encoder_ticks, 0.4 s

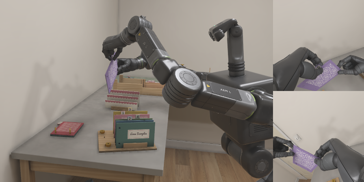R joints 104 79 -75 121 -113 28 -71, 547 -223 302, 40 88 -24, 92 -39 9, 0, tips 15 41 123, 22 52 125, 6 51 125, -10 41 58, -21 40 53. L joints 113 6 -57 72 73 -70 55, 574 -143 365, 1 -57 -82, -91 33 -24, 1, tips 15 -39 124, 23 -56 126, 7 -54 126, -10 -43 56, -22 -42 50. Torso joints 165. Base. Camera 633 942 477, -15 -96 -23, -99 15 4
3236,2947,1194,3421,767,2363,1243,0,15,41,123,22,52,125,6,51,125,-10,41,58,-21,40,53,3338,2115,1399,2870,2879,1254,2674,1,15,-39,124,23,-56,126,7,-54,126,-10,-43,56,-22,-42,50,165,0,0,2048

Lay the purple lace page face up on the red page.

3236,2947,1194,3421,767,2363,1242,0,22,81,98,19,31,114,4,29,110,-11,42,56,-21,42,51,3338,2115,1399,2871,2879,1254,2674,13,15,-34,124,24,-62,125,6,-61,125,-10,-41,60,-22,-41,53,165,0,0,2048
